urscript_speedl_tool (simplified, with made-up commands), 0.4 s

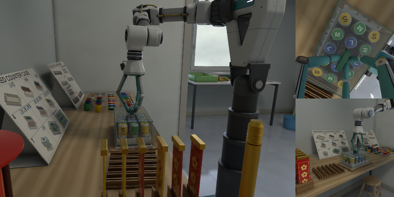R -56 234 837, -3 100 -1, 98 3 18, 7, tips 0 -15 198, 5 6 197, -4 6 197. Base. Camera 349, 0 21 98, 100 -2 0

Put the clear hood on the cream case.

speedl(in_tool([0.000, -0.001, 0.006, 0.00, 0.00, 0.00]), a=5)
rq_move(255)
set_thumb([0.000, -0.025, 0.010])
set_index([0.022, 0.020, 0.014])
set_middle([-0.023, 0.017, 0.014])
set_base([0.000, 0.000, 0.000])
